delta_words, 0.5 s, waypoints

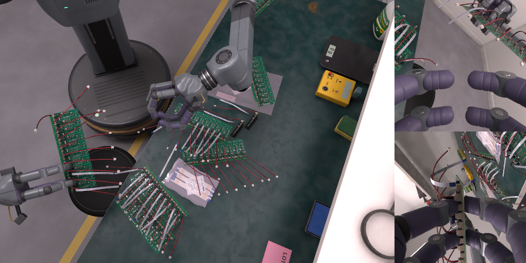R -346 807 210, 94 14 32, -25 90 35, 0, tips 22 -7 175, 22 9 175, -22 10 174, -22 -6 174. L -121 807 383, -81 41 -42, -56 -76 33, 13, tips 22 16 156, 22 -16 156, -22 -16 156, -22 16 155. Camera 1006, 1 92 39, 100 -1 0

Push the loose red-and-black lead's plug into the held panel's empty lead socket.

R right 1 tipaway 0t500539472i499445453m499447457r500549460 L right 6 down 27 near 30 cw 7 tipright 20 close 1t500499499i500500500m500500500r500500500
